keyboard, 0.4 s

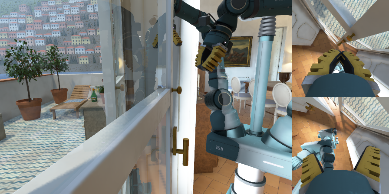R 98 -68 815, 0 100 0, -75 0 66, 87. L 183 16 536, -43 90 -11, -40 -8 91, 0. Camera 1391, 0 20 98, 100 2 0

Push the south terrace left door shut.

L> a45 f10 w2 k5 e10 j11
